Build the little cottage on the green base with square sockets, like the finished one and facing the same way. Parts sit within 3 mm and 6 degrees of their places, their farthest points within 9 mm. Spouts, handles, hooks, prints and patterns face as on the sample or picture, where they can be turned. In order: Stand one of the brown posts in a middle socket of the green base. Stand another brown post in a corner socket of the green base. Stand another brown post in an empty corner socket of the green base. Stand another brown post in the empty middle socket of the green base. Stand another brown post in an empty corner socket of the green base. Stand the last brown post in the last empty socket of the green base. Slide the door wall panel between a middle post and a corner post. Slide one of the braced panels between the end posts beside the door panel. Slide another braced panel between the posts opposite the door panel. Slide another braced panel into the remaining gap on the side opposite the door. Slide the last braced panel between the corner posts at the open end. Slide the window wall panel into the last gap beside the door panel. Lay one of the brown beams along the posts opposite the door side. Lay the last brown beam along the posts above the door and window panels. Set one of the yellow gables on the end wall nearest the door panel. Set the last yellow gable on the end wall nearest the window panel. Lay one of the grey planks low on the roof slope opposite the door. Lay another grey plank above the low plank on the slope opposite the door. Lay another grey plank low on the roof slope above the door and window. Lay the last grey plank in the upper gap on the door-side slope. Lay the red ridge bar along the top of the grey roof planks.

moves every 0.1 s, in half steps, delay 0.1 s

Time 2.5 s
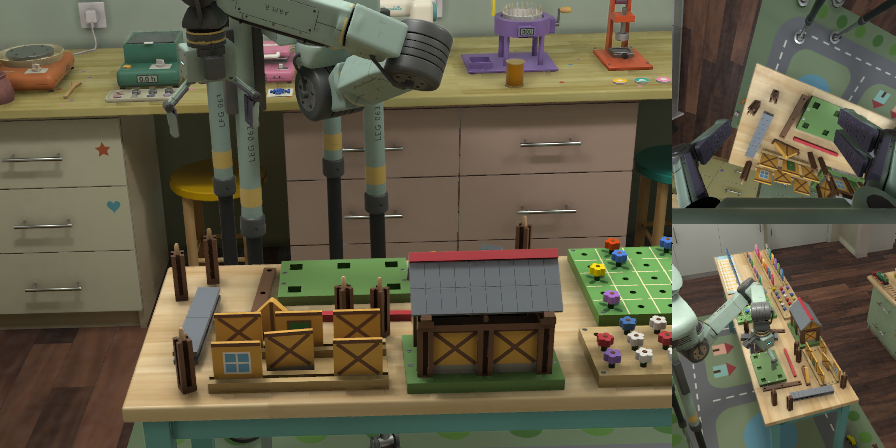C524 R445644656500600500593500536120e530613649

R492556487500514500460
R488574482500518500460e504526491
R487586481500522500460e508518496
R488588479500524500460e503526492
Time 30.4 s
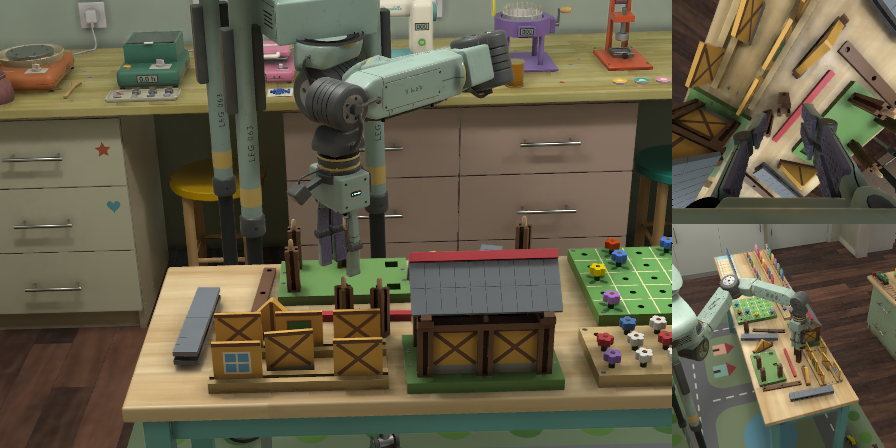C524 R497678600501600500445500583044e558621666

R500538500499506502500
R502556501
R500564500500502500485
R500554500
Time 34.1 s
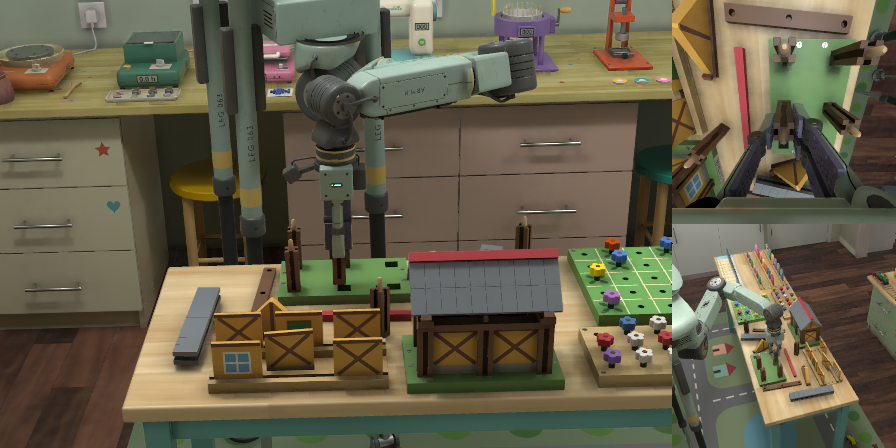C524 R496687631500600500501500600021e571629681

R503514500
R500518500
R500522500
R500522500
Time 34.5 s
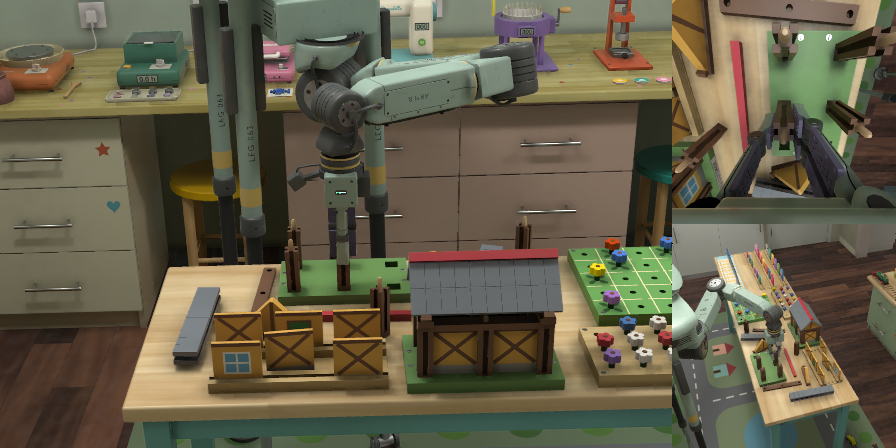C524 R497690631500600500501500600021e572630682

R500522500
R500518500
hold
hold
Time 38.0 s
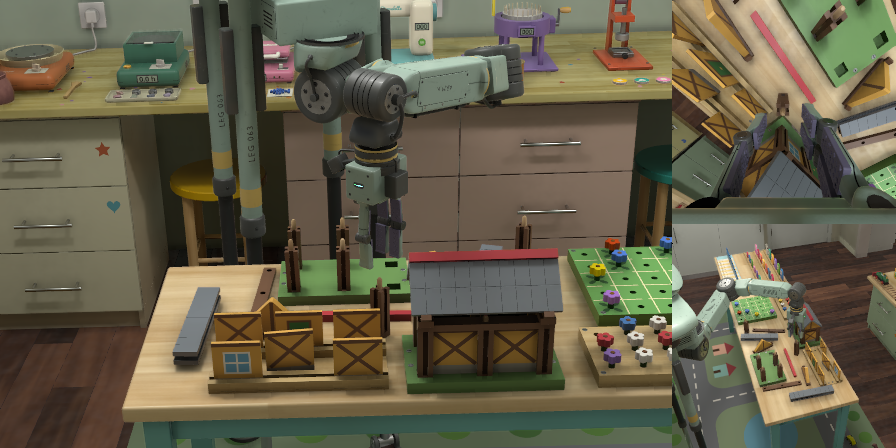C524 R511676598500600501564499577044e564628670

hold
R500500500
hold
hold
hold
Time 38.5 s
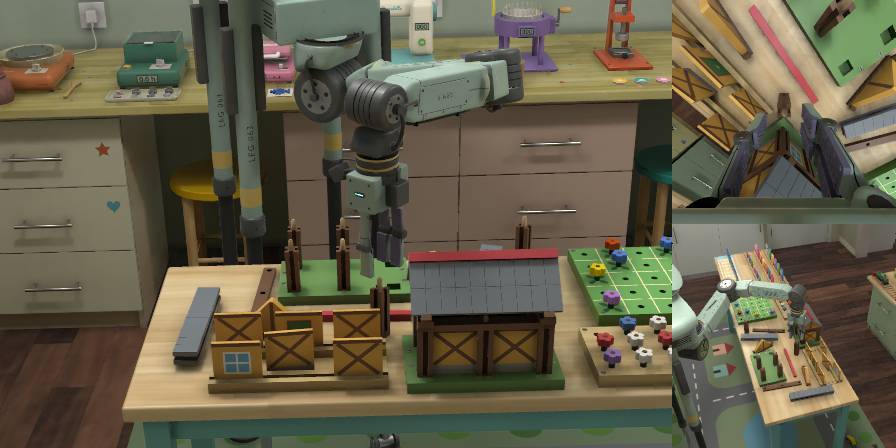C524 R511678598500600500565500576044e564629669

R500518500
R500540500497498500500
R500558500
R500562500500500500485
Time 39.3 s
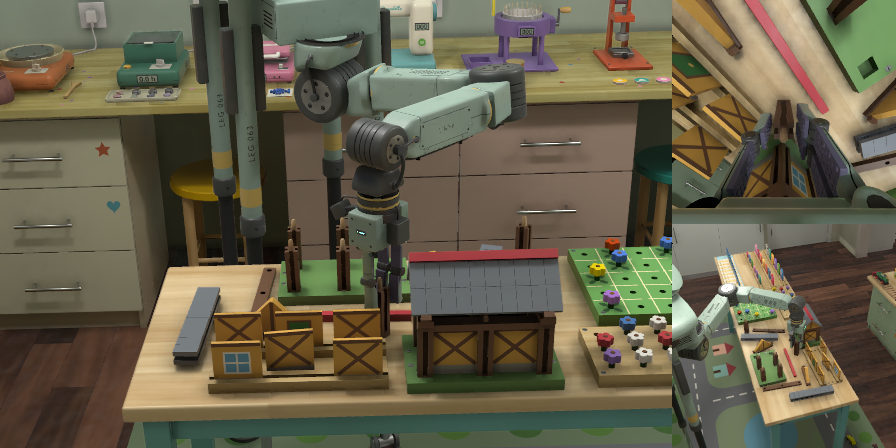C524 R511693598500600500564500577029e566636670

hold
R500498500500500500480
hold
R500500500
hold
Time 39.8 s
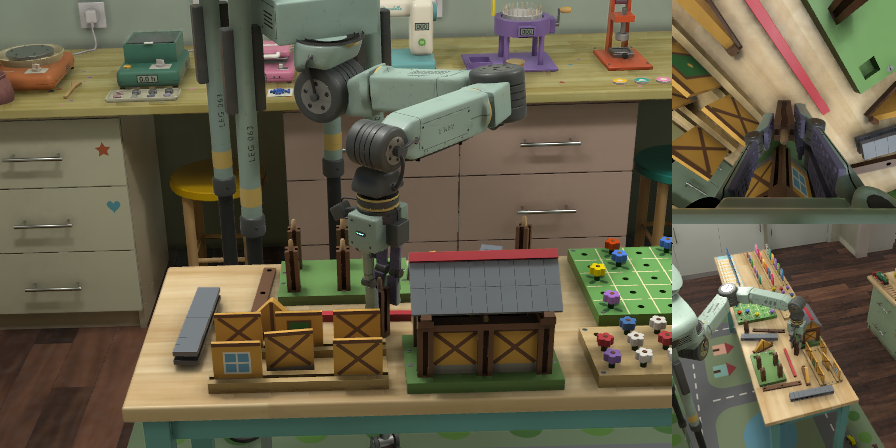C524 R511693598500600500564500577022e566637670

hold
hold
hold
hold
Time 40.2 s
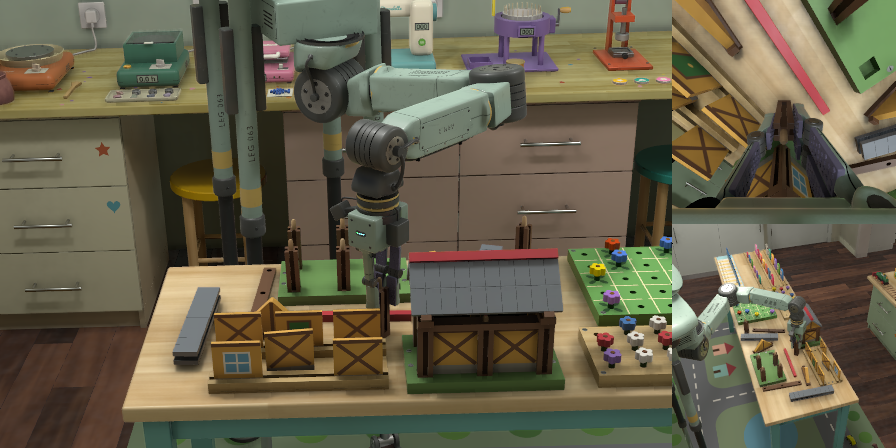C524 R511693598500600500564500577021e566637670

R502478501
R501458506500498500500
R504450522499492502500
R507460542500484500500
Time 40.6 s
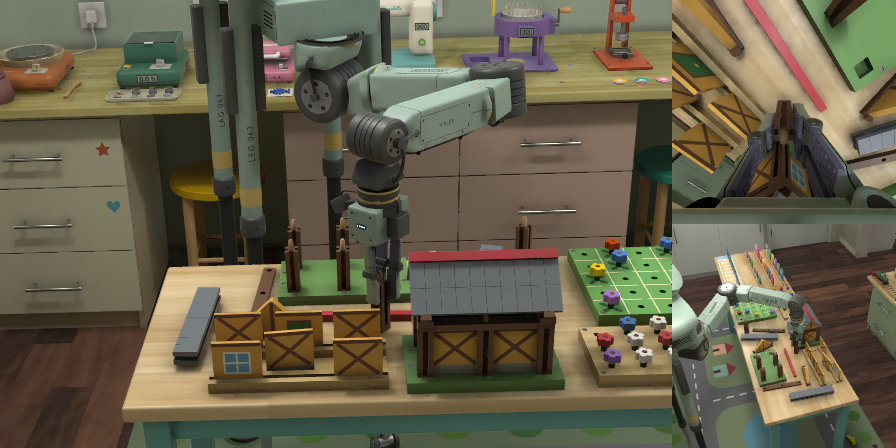C524 R511689598500600500564500577021e566635670

R507470549500474500500
R507482546502466501500
R507486549502462501500
R510486556502462501500
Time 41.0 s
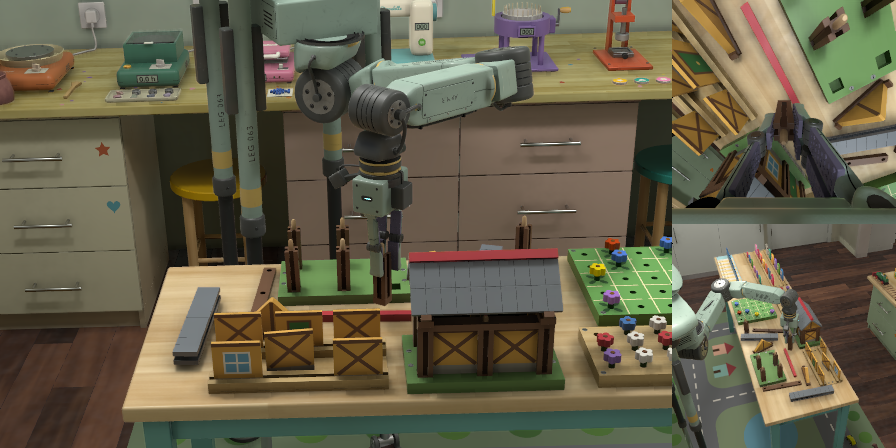C524 R513683607500600499549501587021e570630677

R510486556502464501500
R510488556503464500500
R507492546503464500500
R506496541500466500500
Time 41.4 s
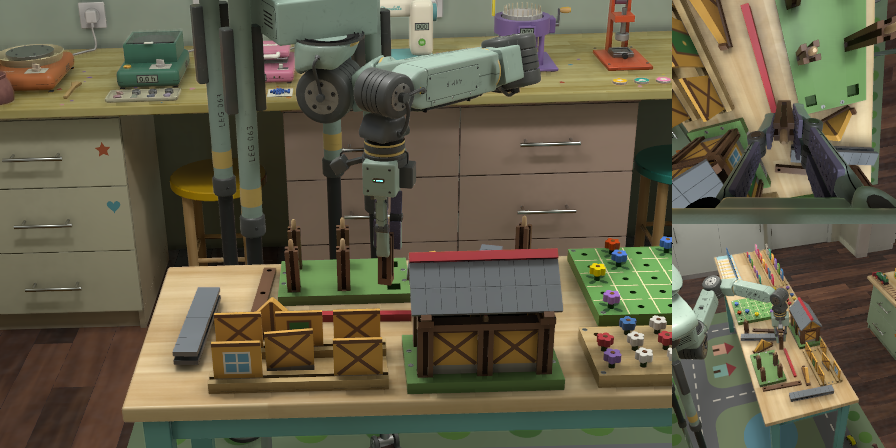C524 R515680619500600500524501597021e574627687

R508506545500470500500
R508518547500478500500
R505530535502488501500
R503538517
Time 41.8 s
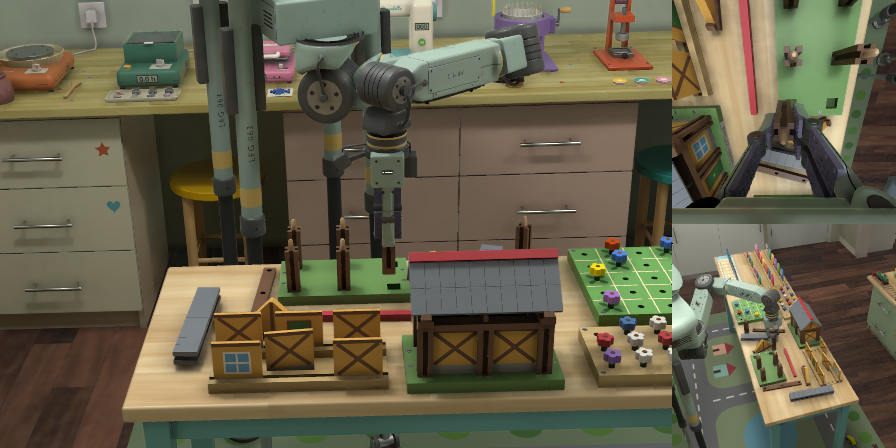C524 R516681628500600499502501600021e577625695

R501528506
hold
hold
hold
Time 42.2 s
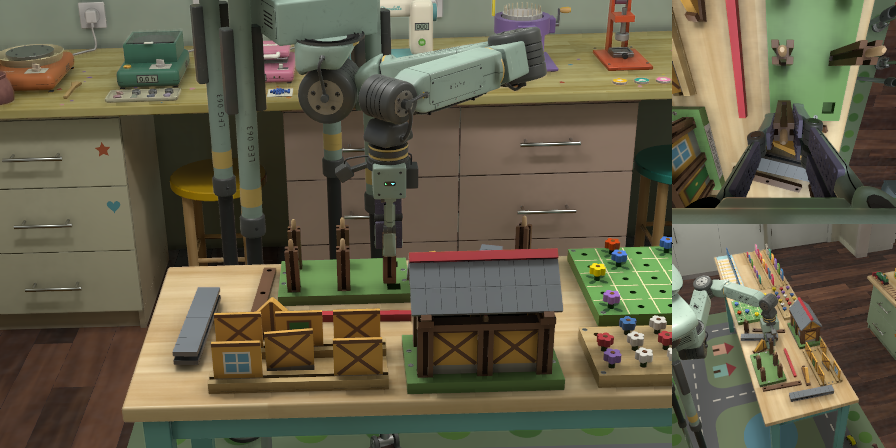C524 R517686631500600500501500600021e578628697

R507504497498500499500
R512510496
R510512500
R506514499
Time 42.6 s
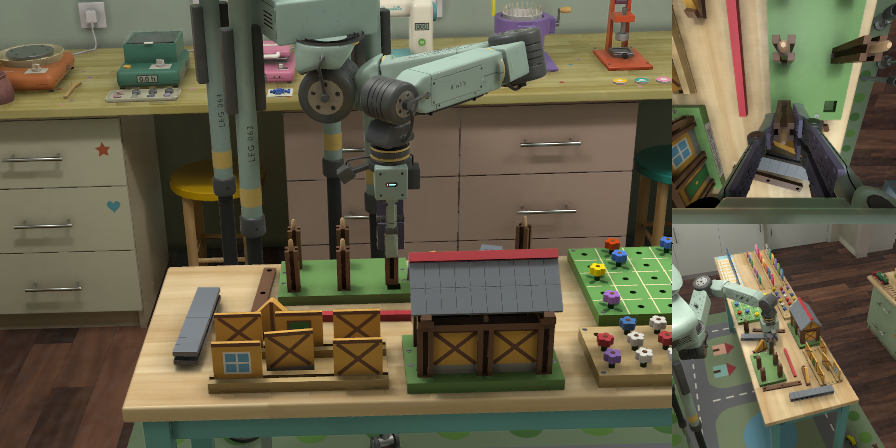C524 R518687630500600499501501600021e578628698

R500518500
R500522500
R500522500
R500524500
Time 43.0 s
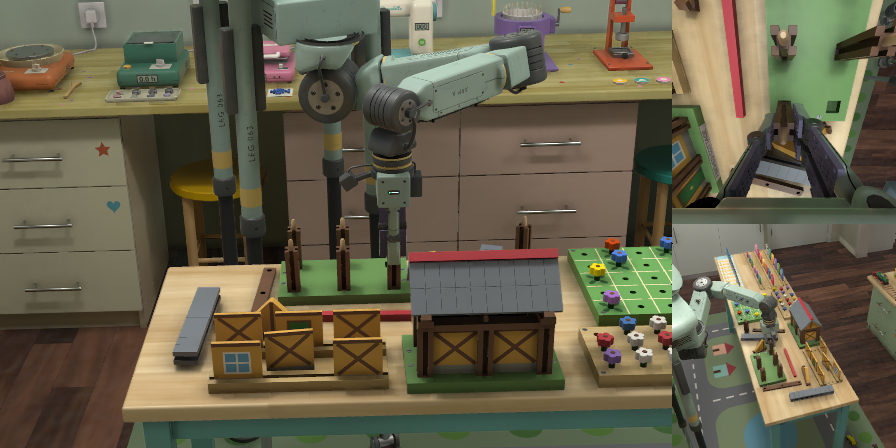C524 R518691631500600499501501600021e579630698

hold
hold
hold
R501504498
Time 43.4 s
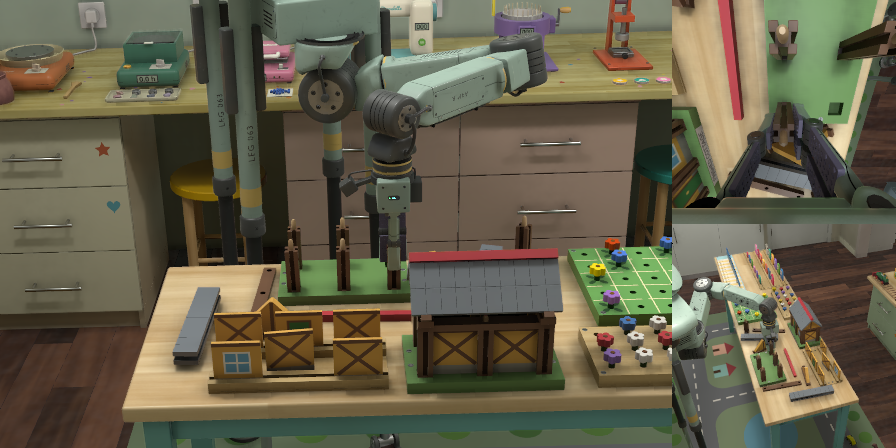C524 R518693631500600499501501600021e579631698

R501500498500500500515
hold
hold
hold
R499498502
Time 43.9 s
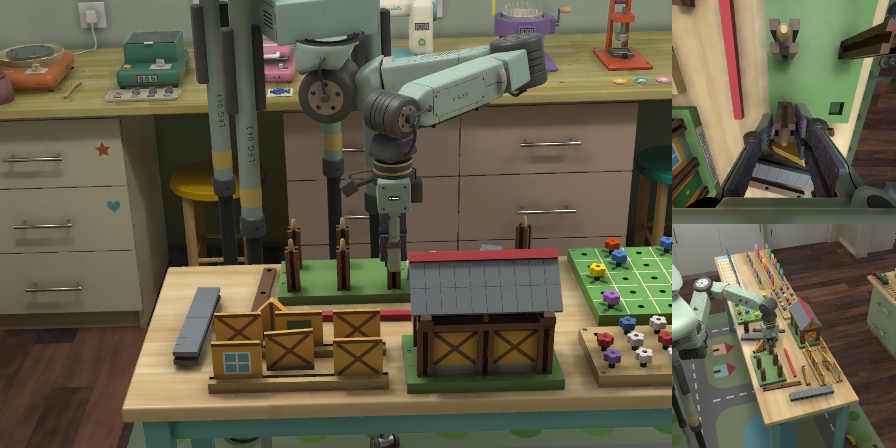C524 R519693630500600499501501600031e579631698

hold
hold
hold
R500482500
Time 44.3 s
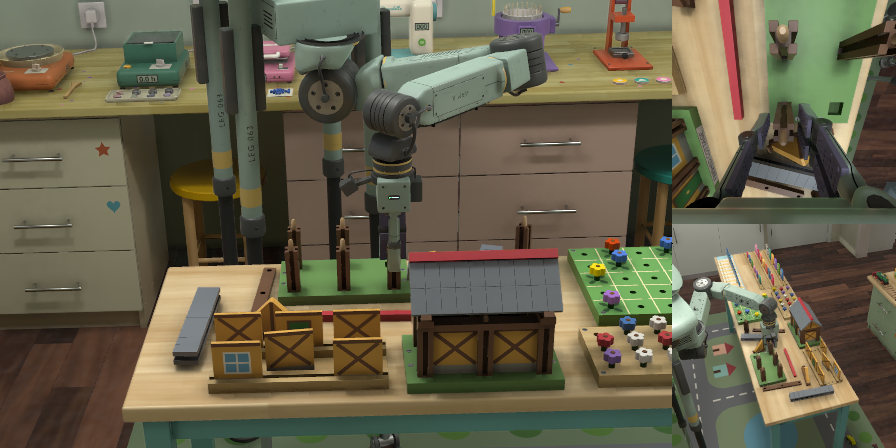C524 R518692631500600499501501600036e579631698

R500462500
R500450500
R500446500
R500444500
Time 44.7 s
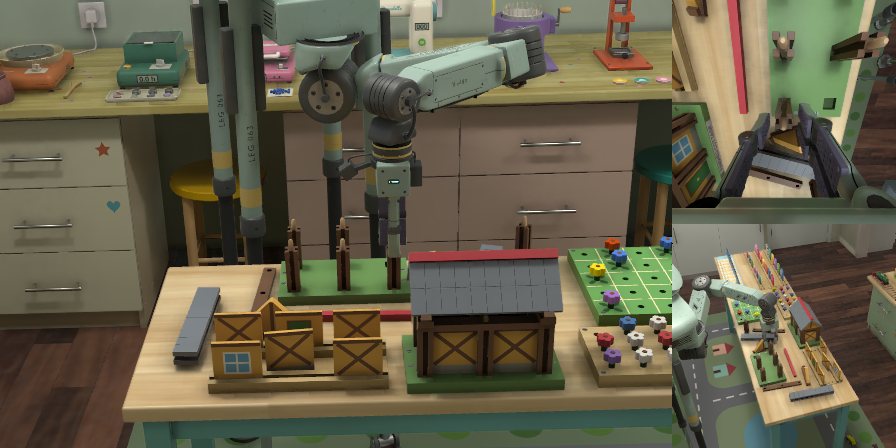C524 R518684631500600499501501600036e578628698

R504442501500502500508
R529450511500508500500
R558462521500514500500
R583478529502524501500
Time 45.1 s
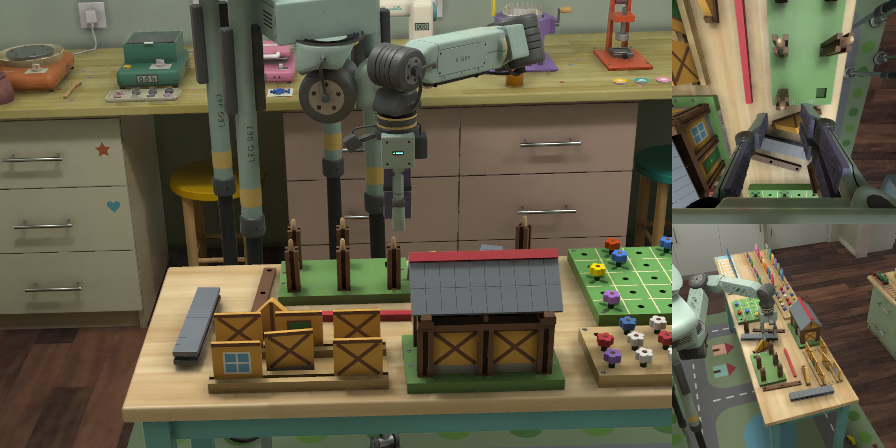C524 R522673632500600499505501600044e578623701

R590488532503532500500
R596496533501534498500e510502580
R600496536500534500500e506500582
R604496539501534498500e500492580
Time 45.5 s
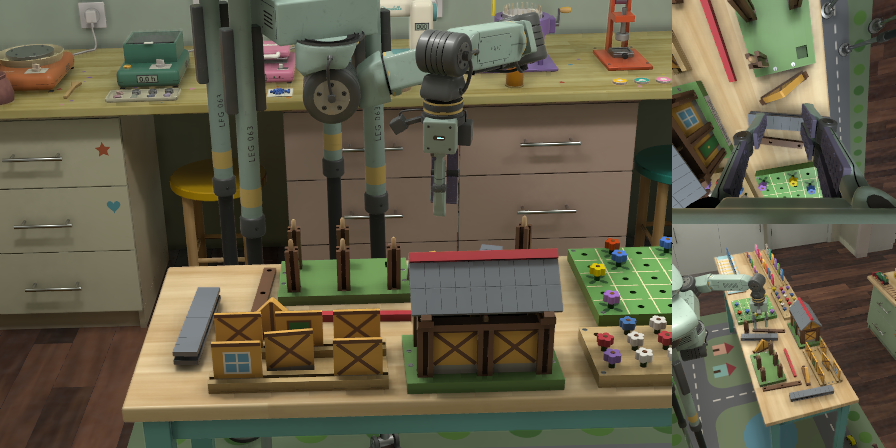C524 R542671639500600499526501596044e581626716

R602496535501534498500e495490573
R598498535501536498500e496502561
R589502531501534498500e494498550
R581512528501530498500e492490543
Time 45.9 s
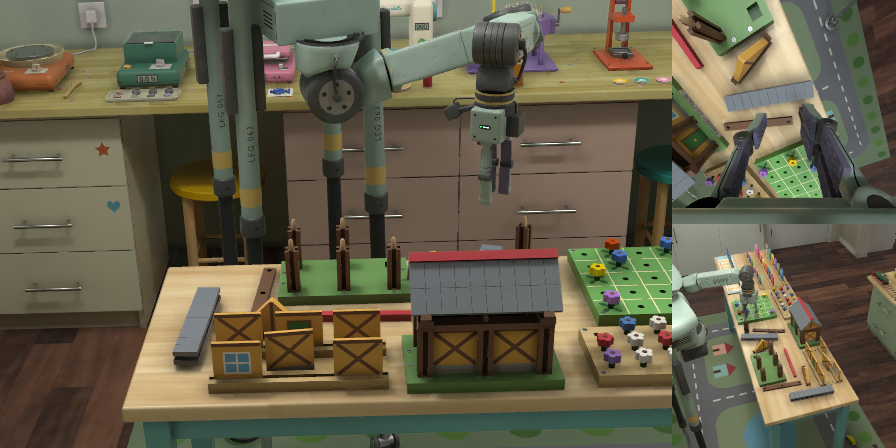C524 R563670646500600500550500587044e581626732

R569522524501522498500e495500535
R546534518500512500500
R524540507
R508526503
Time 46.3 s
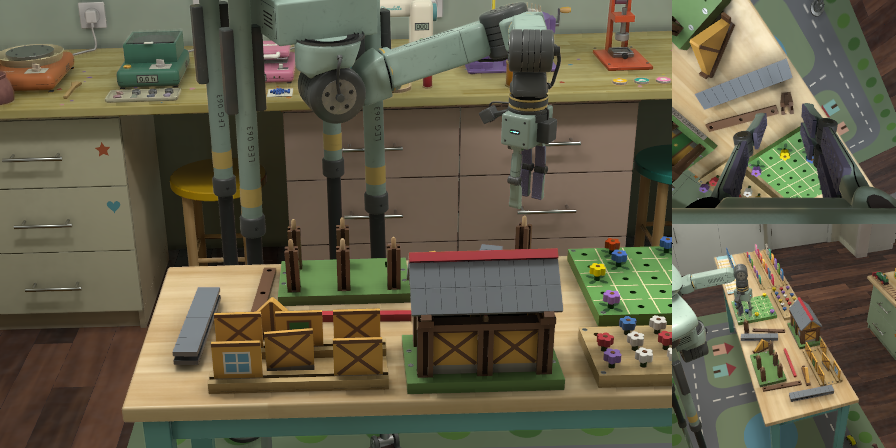C524 R575676650499600500561500579044e581627739

R502510501
hold
hold
R500504500500494500500
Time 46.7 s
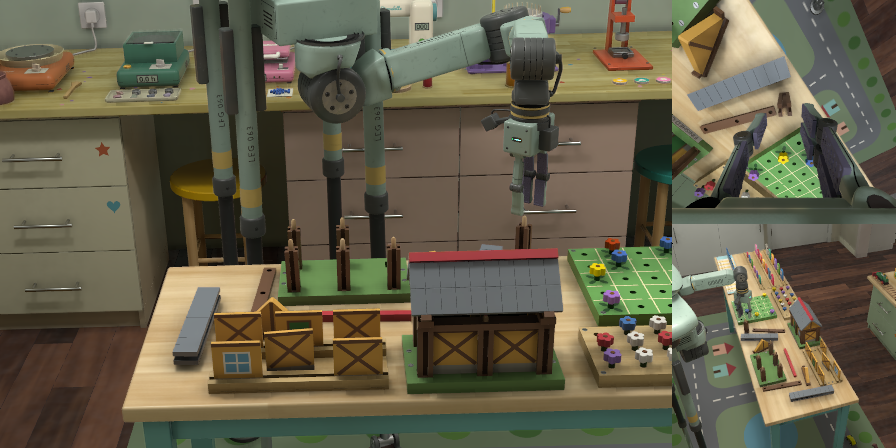C524 R576678651500600500561500579044e581629740

R499512502500490500500
R499528502500486500500
R499542502500486500500
R500554500
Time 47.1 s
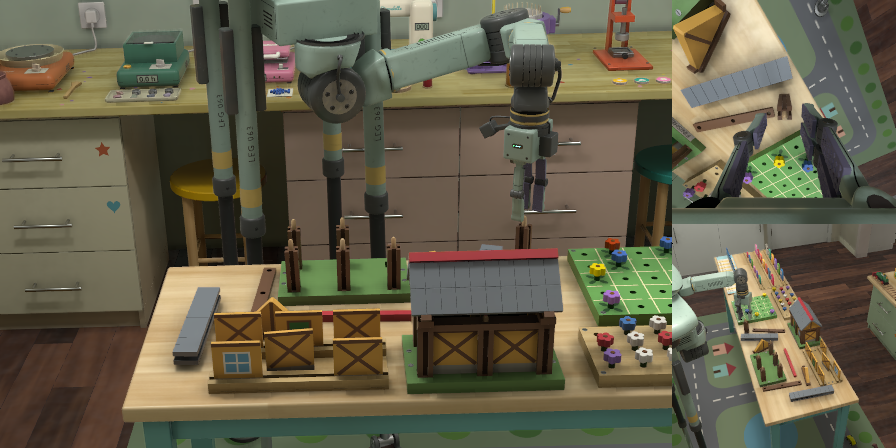C524 R576682651500600500555500584044e581630740

R500556500500498500485
R500546500
R500532500
R500516500
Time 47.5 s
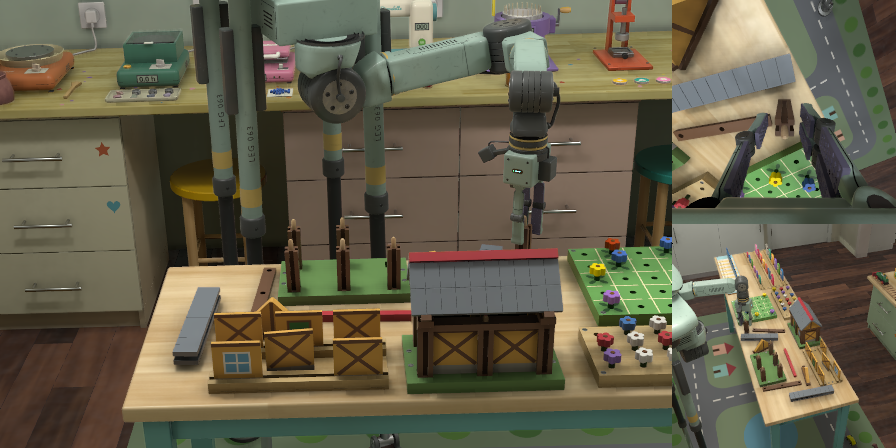C524 R576692651500600500553500585038e582635741

hold
hold
R500500500500500500480
hold
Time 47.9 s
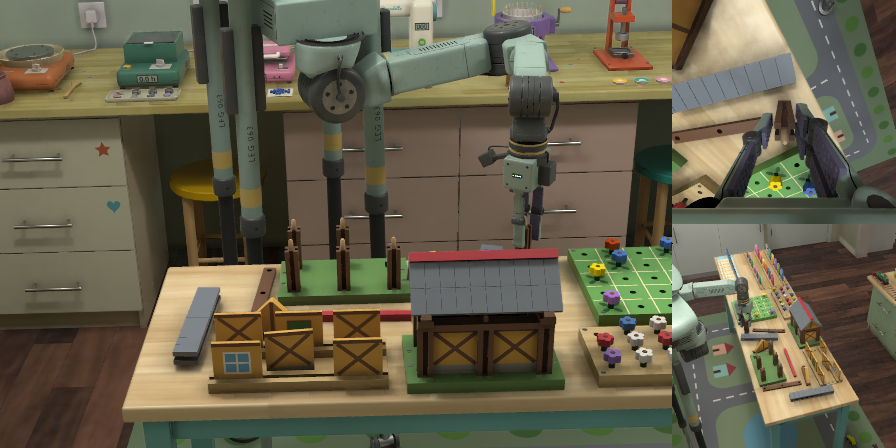C524 R576694651500600500553500585028e582636741

hold
hold
hold
hold
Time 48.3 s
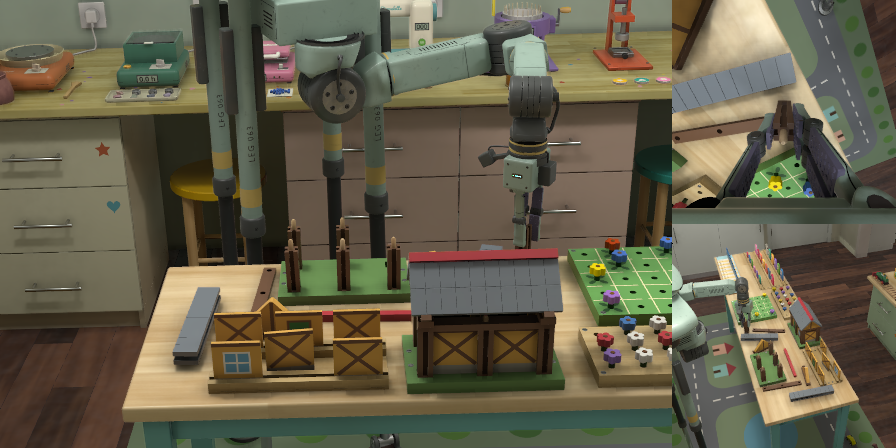C524 R576694651500600500553500585021e582636741

hold
hold
R500476500
R496452502
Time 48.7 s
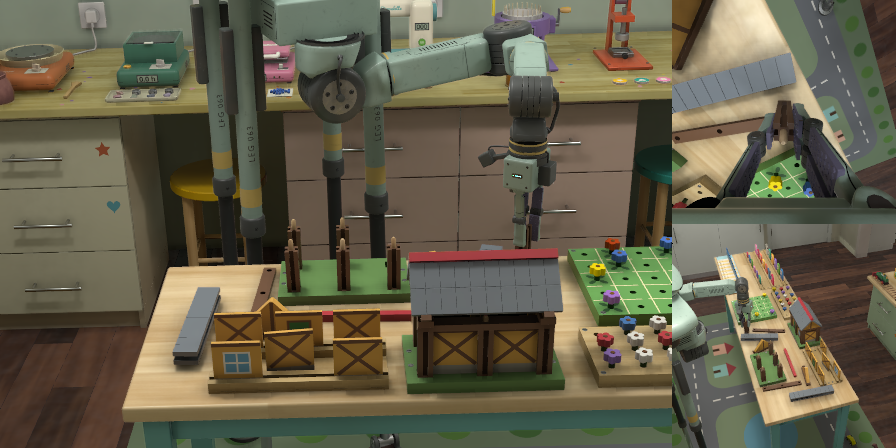C524 R576693651500600500553500585021e582636741

R474438502500498500500
R450438499500494500500
R427456500501482498500
R411474501500470500500
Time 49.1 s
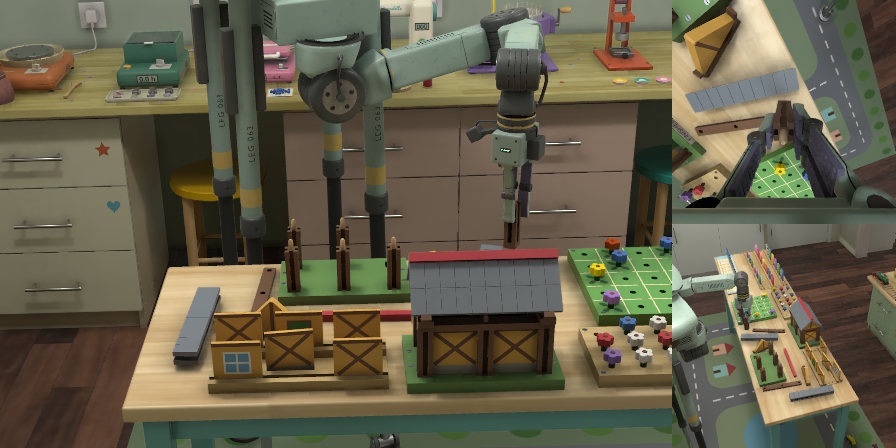C524 R569681651500600500550500587021e581630740

R400488500499468502500
R392494500499468502500
R392496500500470503500
R392496500500470503500
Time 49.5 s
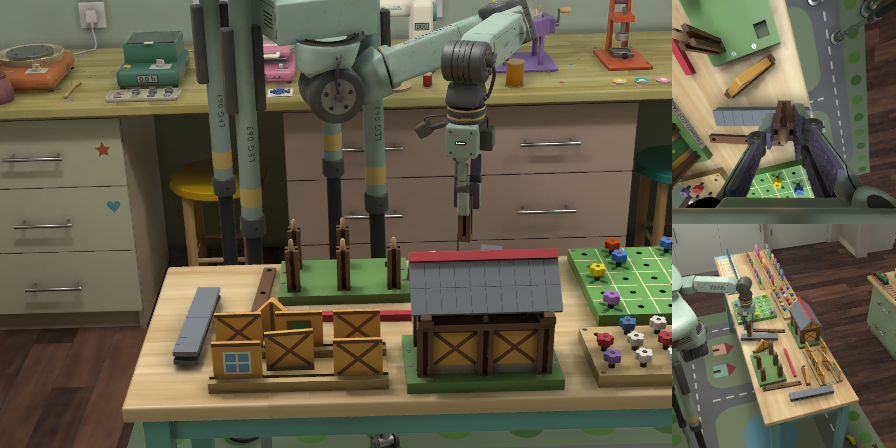C524 R548678651501600500529500596021e580623737

R392496500500468503500e497476449
R398500499500468500500e502492438
R410514500499474502500
R421528501499482502500e503510441
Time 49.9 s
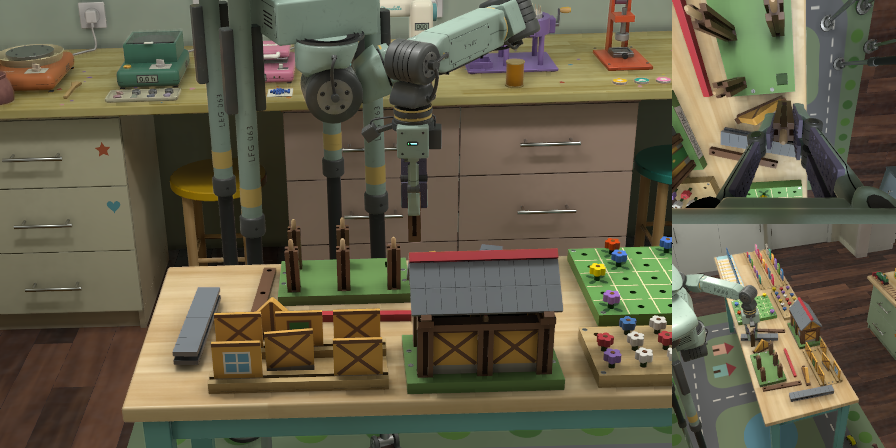C524 R526678652501600500507500600021e579617726

R450538502500490503500e511536454
R477542498e512542469
R494530498
hold
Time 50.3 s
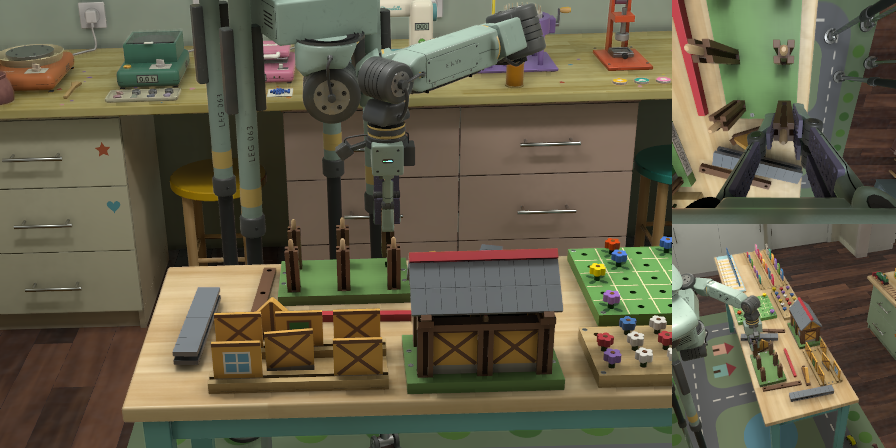C524 R517686652500600500500500600021e580622716

hold
hold
R506506499498500499500
R511510498
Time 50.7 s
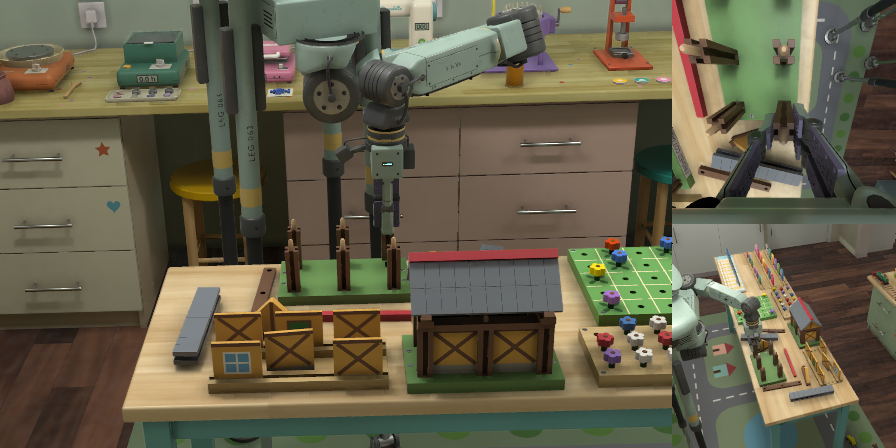C524 R517686652500600500501500600021e581623716

R510512500
R504514501499500502500
R500518500
R500522500
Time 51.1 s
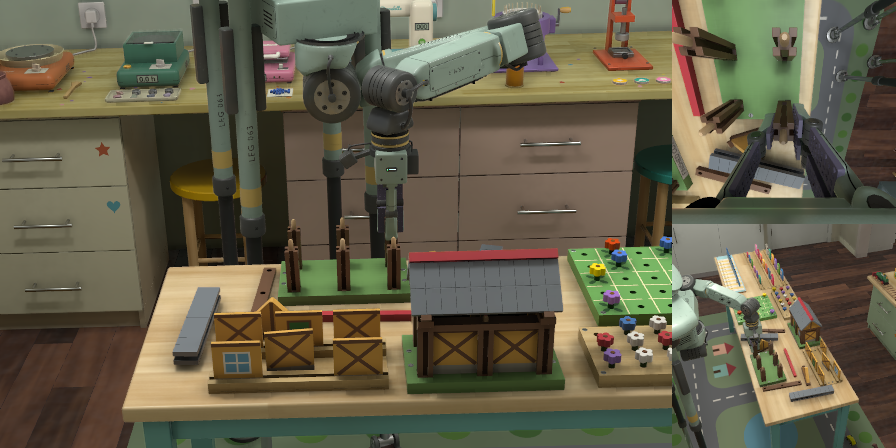C524 R519689652500600499501501600021e581625717

R500522500
R500522500
R500518500
hold
